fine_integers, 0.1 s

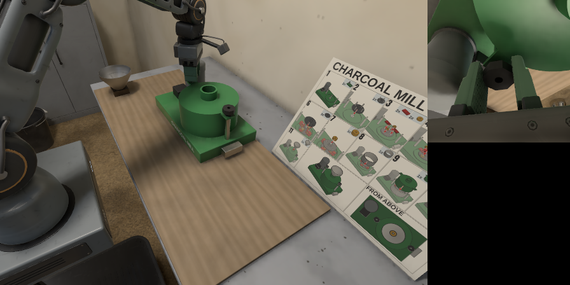R 541 227 164, 0 0 -100, -61 -79 0, 31. Base. Camera 243 -420 521, 37 64 -67, 87 -50 1
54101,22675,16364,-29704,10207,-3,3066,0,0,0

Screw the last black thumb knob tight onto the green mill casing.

54055,22639,16364,-26070,17519,-8,0,9,1,1
